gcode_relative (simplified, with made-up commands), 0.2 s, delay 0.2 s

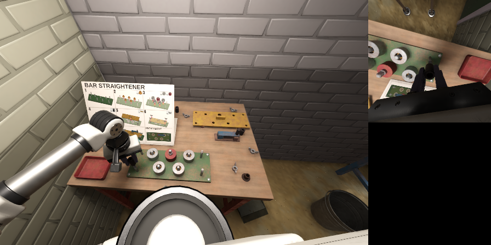R 512 165 115, 0 0 -100, -28 96 0, 22. Base. Camera 247 -10 629, 64 -9 -76, -13 -99 0

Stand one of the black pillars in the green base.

G91 G1 X-2.1 Y1.1 Z-8.3 A0.0 B0.0 C0.0 S15.9
